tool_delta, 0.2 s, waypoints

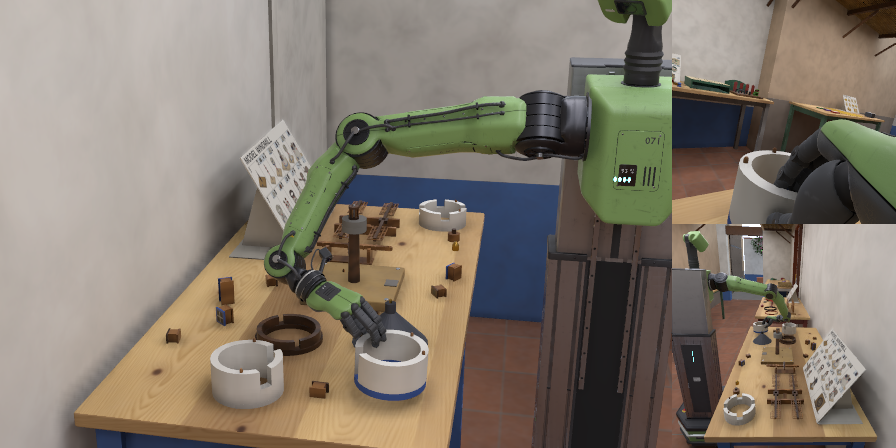R 66 759 1493, 57 82 -12, 44 -42 -79, 12, tips 16 36 124, 23 65 125, 6 60 126, -10 43 55. Base. Camera 1643, 0 34 94, 100 0 0

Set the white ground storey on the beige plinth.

R506507485500500500488t500513495i500495499m499491496r500500500 B500500500
